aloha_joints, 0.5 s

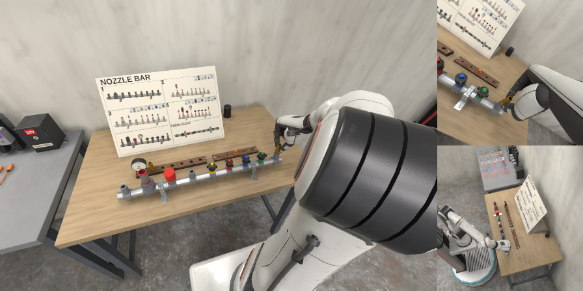R joints 47 -2 121 32 49 -89, 479 -275 139, 5 1 -100, 100 0 5, 0, tips 22 52 175, 23 82 177, 9 64 90, -14 61 81, -31 59 73. Torso joints 430. Base. Camera 19 133 681, 69 -20 -70, -28 -96 0
[0.827, -0.039, 2.108, 0.564, 0.851, -1.557, 0.00, 0.022, 0.052, 0.175, 0.023, 0.082, 0.177, 0.009, 0.064, 0.090, -0.014, 0.061, 0.081, -0.031, 0.059, 0.073, 0.430, 0.000, 0.000, 0.000]

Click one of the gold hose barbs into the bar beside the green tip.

[0.827, -0.022, 2.132, 0.614, 0.816, -1.595, 0.00, 0.027, 0.091, 0.159, 0.031, 0.043, 0.159, 0.009, 0.064, 0.089, -0.015, 0.062, 0.079, -0.031, 0.059, 0.072, 0.430, 0.000, 0.000, 0.000]
